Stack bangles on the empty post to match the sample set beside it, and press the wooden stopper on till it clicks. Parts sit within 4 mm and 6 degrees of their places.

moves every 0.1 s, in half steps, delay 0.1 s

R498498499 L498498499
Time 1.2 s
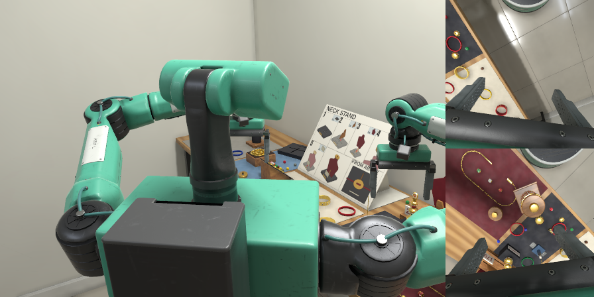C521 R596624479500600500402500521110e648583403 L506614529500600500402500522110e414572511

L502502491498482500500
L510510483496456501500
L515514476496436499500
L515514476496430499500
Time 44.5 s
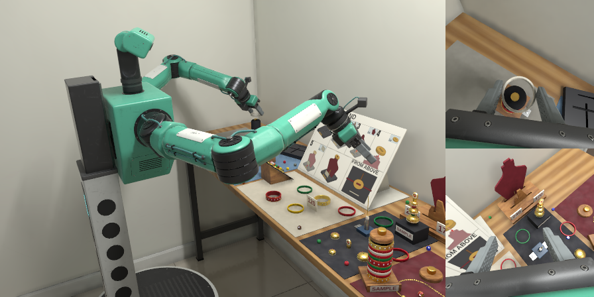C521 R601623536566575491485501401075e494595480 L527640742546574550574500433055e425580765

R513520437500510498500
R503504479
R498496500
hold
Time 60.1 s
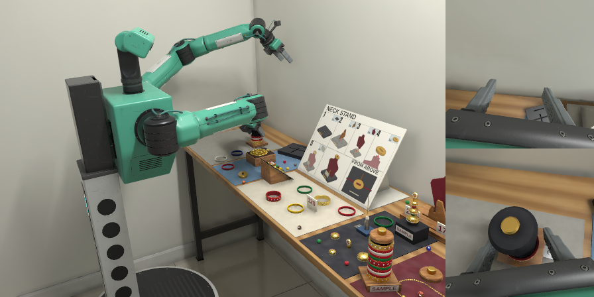C521 R525668743545574549574500433075e515603627 L564579746562575525537500407075e441562749

R478470450
R475454424e540456443
R482448408e545450429
R493446397e546452419
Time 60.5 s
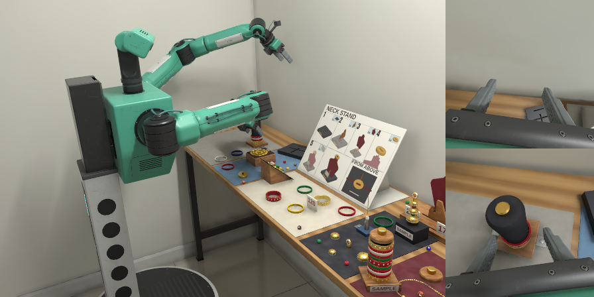C521 R521661732545574550574500433075e523595616 L564579746562575524537500407075e441562749

R503448394e544456411
R511452392e541462406
R517456391e536468403
R522460390e532472395
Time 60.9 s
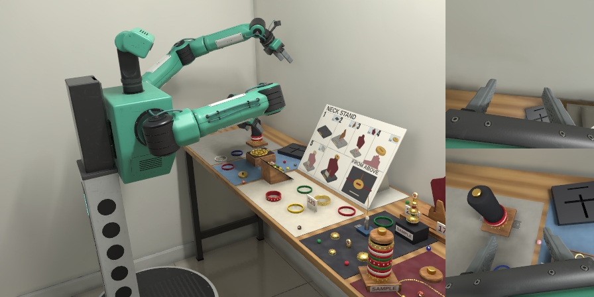C521 R522651711545574550574500433075e531586597 L565579746562575525537500407075e441562749

R526466389e527474391
R531470390e521478390
R532474387e516482381
R535480389e510490380
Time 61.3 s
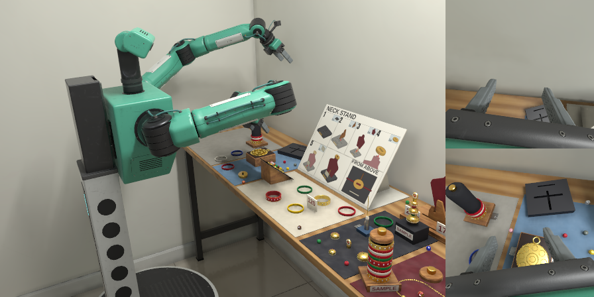C521 R528645688545574550574500433075e536581573 L565579746562575525537500407075e441562749

R537486388e503496378
R539492390e495500380
R541498391e489506377
R542504393500500502500e481512379
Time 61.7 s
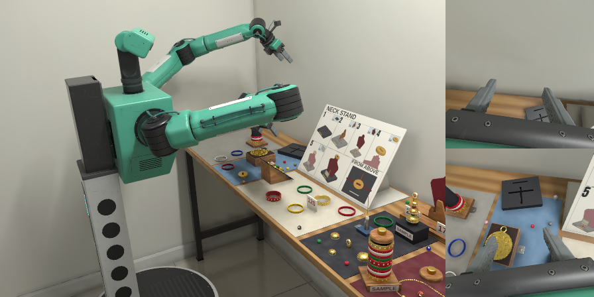C521 R536643665545574550574500433075e535581547 L565579746562575525537500407075e441562749

R542508393e475518379
R542514393e468520384
R543520397e463526392
R545528398e458530397
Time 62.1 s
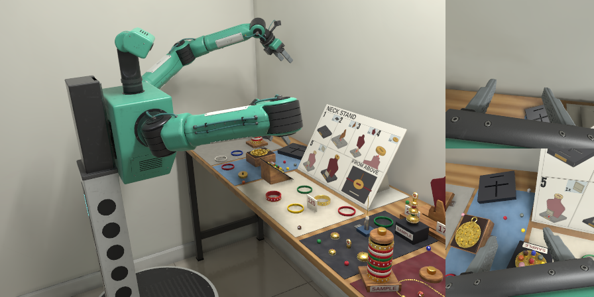C521 R545645643545574550575500433075e528585522 L565579746562575525537500407075e441562749

R544536401e455530410
R542544403e453532419
R542552410e455534426 Le503496495
R538562419e461536440
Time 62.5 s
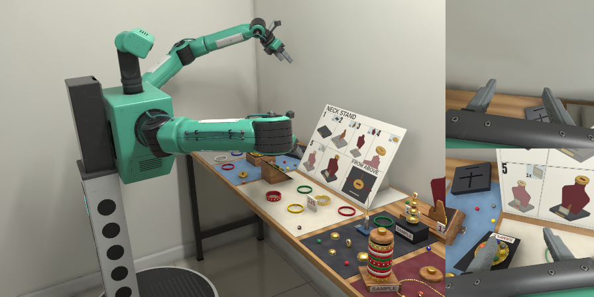C521 R555653622545574550575500433075e518592503 L565579746562575525537500407075e441562748

R534568428e469532456
R523566449e485522479
R514552472e497518495
R502530489e503512503
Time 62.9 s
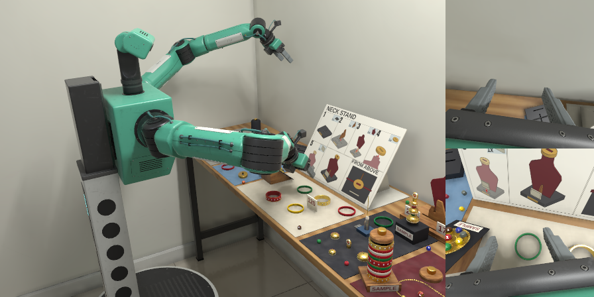C521 R561667609544574550575500433075e513597497 L565579745562575525537500407075e441561748

R499510496
hold
hold
hold
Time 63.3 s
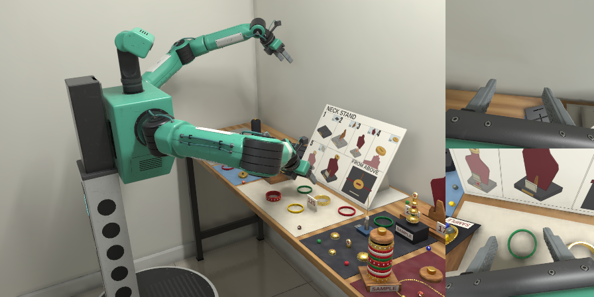C521 R562670608545574550574500433075e513598497 L565579745562575525537500407075e441561748

hold
R497498505
hold
R497496505
hold
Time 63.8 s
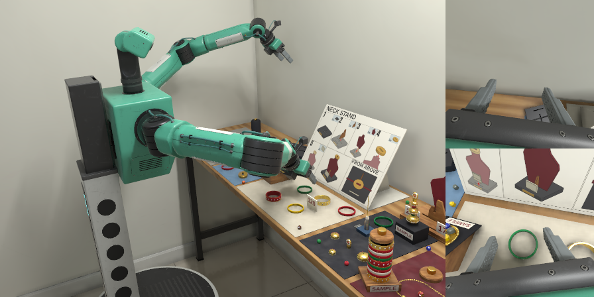C521 R562670609545574550574500433075e514598497 L565579746562575525537500407075e441561748

hold
hold
R498510500500502500500
R500520500
R500528500
